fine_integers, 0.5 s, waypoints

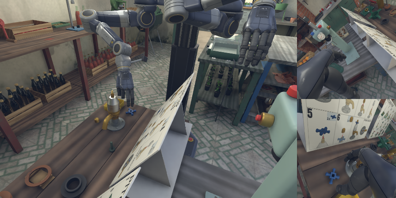R 438 -120 85, 0 0 -100, 82 57 0, 67, tips 15 6 124, 24 88 126, 6 88 125, -10 40 66, -22 39 60. L 422 292 374, 0 0 -100, -100 0 0, 96, tips 15 12 123, 21 -106 124, 4 -106 125, -13 -107 122, -28 -104 102. Base. Camera 1022 224 546, -76 -32 -56, -41 91 4
43808,-12008,8511,-14481,-27835,-16,6700,1492,557,12439,2411,8760,12563,616,8755,12526,-1003,3995,6604,-2156,3871,5963,42176,29241,37410,-22215,22209,44,9600,1511,1201,12308,2107,-10566,12423,400,-10620,12530,-1251,-10690,12154,-2811,-10438,10221,0,0,0

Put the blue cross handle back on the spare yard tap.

43735,-11960,1714,-13305,-28372,4,6683,1501,539,12435,2408,8778,12562,610,8709,12523,-1009,3994,6610,-2130,3873,5973,42175,29268,37432,-22222,22212,54,9600,1510,1201,12308,2107,-10566,12423,400,-10619,12530,-1251,-10690,12154,-2811,-10438,10221,-10,-1,-1
